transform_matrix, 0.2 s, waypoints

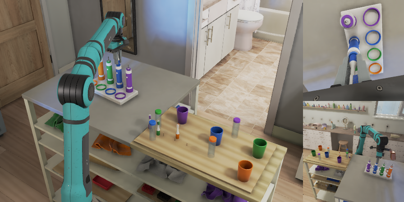R 739 249 1061, 1 0 -100, -100 9 -1, 15. Base. Camera -548 -732 1856, 72 43 -55, 51 -86 -1
matrix: -0.092 -0.996 0.015 0.739 -0.996 0.092 0.004 0.249 -0.006 -0.014 -1.000 1.061; gripper: 0.015
base: 0.000 0.000 0.000

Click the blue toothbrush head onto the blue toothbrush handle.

matrix: -0.092 -0.996 0.017 0.738 -0.996 0.092 0.005 0.248 -0.007 -0.017 -1.000 1.064; gripper: 0.007
base: 0.000 0.001 0.000
